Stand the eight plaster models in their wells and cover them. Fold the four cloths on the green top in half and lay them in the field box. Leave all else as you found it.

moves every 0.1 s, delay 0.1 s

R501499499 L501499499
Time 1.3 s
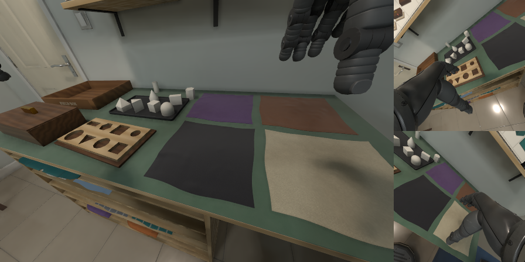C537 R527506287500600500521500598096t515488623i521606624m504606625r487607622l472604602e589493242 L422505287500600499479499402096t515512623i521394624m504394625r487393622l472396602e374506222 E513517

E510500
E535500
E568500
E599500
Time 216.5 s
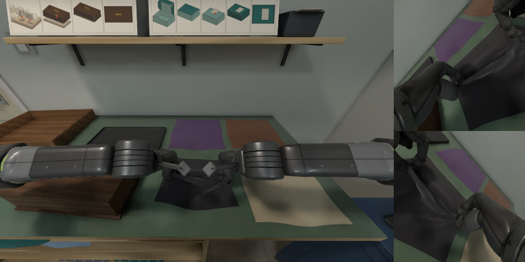C536 R523598321500600500481500598000t517533624i523548625m506546625r490543556l479542551e606543285 L475599323500600501480501402000t516459622i524444625m508445624r490457556l478458551e392548285 E500526

hold
Rt502532486
hold
hold
R500497499 L499497497t503476489
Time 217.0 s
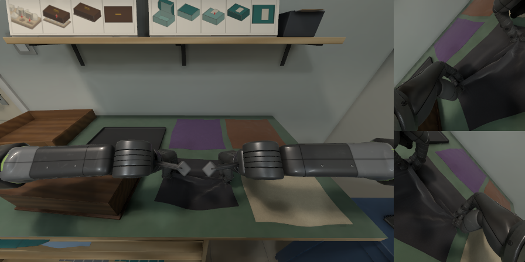C536 R523598321500600500481500598000t517533624i523548625m506546625r490543556l479542551e606543285 L475598323500600501480501402000t515459622i523444625m504446624r490457556l478458551e392548285 E500526

R500492499 L499493496499500501500
R501487500 L499488497
R501485500 L500485497m501513494
R501484500 L500483498499500500500m501513493
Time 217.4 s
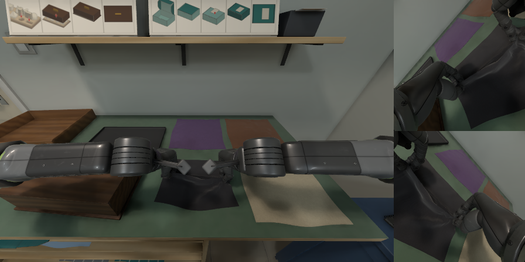C536 R523594320500600500481500598000t517533624i523548625m506547625r490543556l479542551e607541284 L475595321500600500480500402000t515458622i523444625m504446624r490457556l478458551e392546285 E500526

R500483500 L499483499i497516493
R500482500 L499482499t504475488
R501481501 L500480499i498516494
R501479501 L500479499
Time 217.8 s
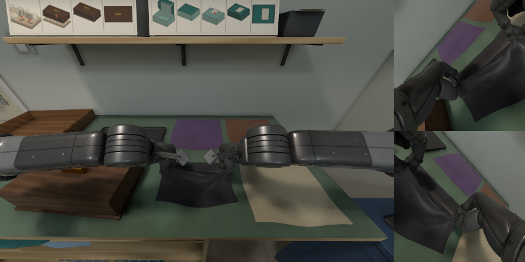C536 R523587321500600500481500598000t517533624i523548625m506547625r490543556l479542551e606538283 L475588321500600499480499402000t515459622i522444625m504446624r490457556l478458551e392542284 E500526

R501477501 L500477500501500501500
R500475501502500499500 L500476500m501513493e502485498
R500474502503500499500 L500474501502500500500
R501474502503500500500 L500473502504500500500
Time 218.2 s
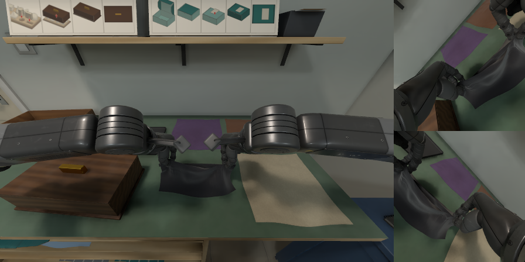C536 R523577322500600502481498598000t517533624i523548625m506547625r490543556l479542551e606533282 L475578322499600500480500402000t518458622i526444626m504449623r490457556l478458551e393536283 E500526

R501475502504500500500 L500474503504500500500
R501477503504500500500 L500476504504500500500
R501480505504500500500 L500479505504500500500
R501482507504500500500e498491497 L500482506504500500500
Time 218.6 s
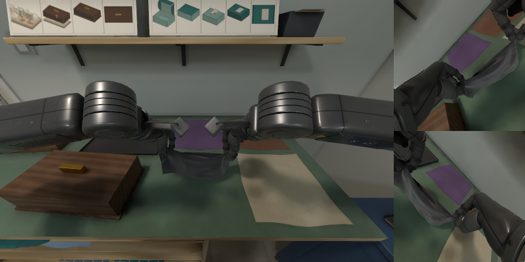C536 R523567324500600507481493598000t517533624i523548625m506547625r490543556l479542551e606529281 L475567324499600506480506402000t518458622i526444626m503450623r490457556l478458551e393533283 E500526

R501484509504500500500 L500484508504500500500
R501484511504500500500 L500484511504500500500
R501485513504499500500 L501484514504500500500e502494500
R501486516504500500500 L501485516504500500500e504494501
